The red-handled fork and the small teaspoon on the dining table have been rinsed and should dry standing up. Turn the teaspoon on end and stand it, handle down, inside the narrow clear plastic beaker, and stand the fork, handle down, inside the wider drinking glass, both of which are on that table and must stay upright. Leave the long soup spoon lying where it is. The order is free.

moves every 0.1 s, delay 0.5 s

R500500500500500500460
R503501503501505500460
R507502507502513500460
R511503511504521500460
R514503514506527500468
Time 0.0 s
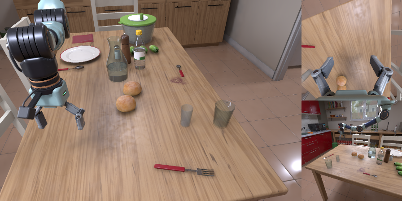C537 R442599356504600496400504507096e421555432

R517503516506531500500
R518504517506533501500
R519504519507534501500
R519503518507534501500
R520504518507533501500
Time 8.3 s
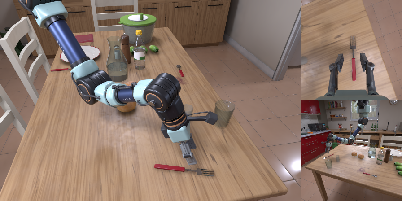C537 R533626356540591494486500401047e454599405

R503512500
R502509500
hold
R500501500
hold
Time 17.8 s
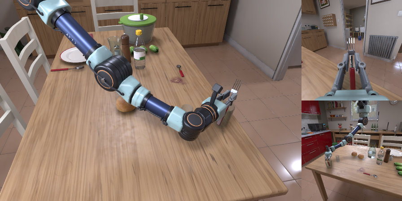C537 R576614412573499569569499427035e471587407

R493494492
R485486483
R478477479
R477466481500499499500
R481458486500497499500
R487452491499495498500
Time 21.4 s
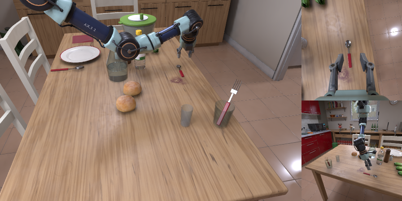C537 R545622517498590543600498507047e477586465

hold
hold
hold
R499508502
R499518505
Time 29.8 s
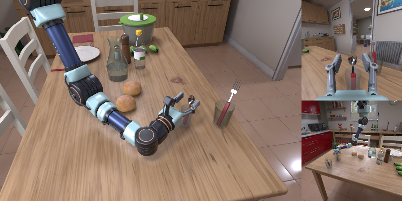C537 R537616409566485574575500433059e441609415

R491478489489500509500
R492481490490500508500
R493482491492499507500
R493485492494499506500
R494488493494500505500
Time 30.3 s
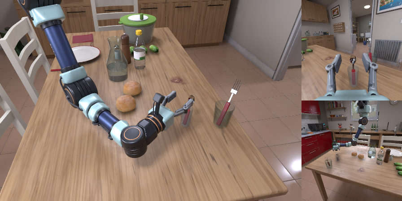C537 R527606399567494574574500433059e437610412

R495492495496500504500
R497496498
hold
hold
R501500500499500500500
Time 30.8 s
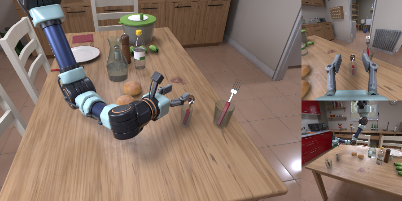C537 R523596394566516573574500433059e438608408

hold
R500500500
hold
hold
hold
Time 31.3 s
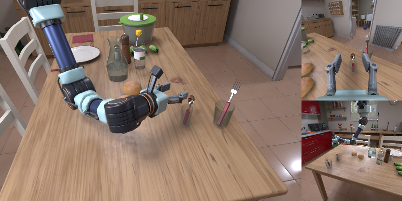C537 R522595393566520573574500433059e439607407

hold
hold
hold
hold
hold
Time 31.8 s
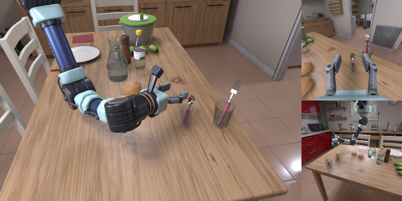C537 R522595393566520573574500433059e439607407

hold
hold
hold
hold
hold
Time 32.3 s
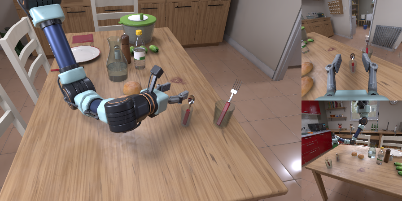C537 R522595393566520573574500433059e439607407

done
